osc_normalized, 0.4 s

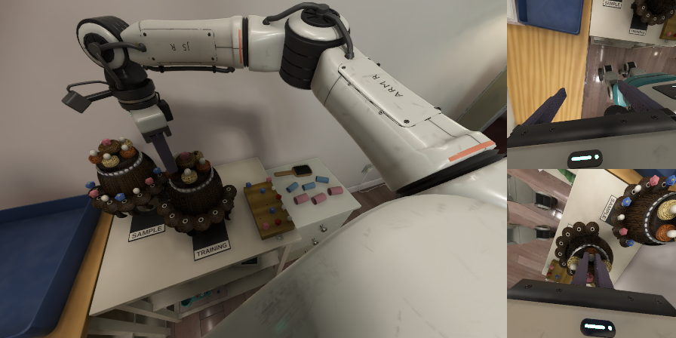R 524 -46 290, 0 0 -100, 100 5 0, 14. L 208 309 511, 0 0 -100, 0 -100 0, 128. Base. Head -34 45. Camera 137 -45 599, 59 -39 -71, -56 -83 0

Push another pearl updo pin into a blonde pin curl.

[0.000, -0.002, 0.040, 0.000, 0.000, 0.000, 0.52, 0.000, 0.000, 0.000, 0.000, 0.000, 0.000, -1.00, 0.000, 0.000, 0.000, 0.000, 0.000]
